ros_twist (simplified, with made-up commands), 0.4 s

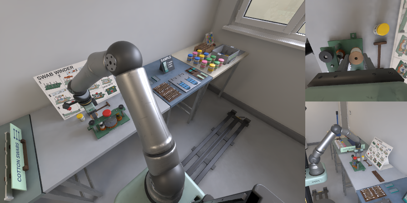R 556 93 81, 0 0 -100, 100 0 0, 43. Base. Camera -6 99 675, 53 -43 -73, -64 -77 0

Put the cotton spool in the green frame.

twist: {linear: {x: 0.000, y: 0.000, z: -0.058}, angular: {x: 0.00, y: 0.00, z: 0.00}}
gripper: {position: 0.041}
cmd_vel: {linear: {x: 0.000, y: 0.000}, angular: {z: 0.000}}
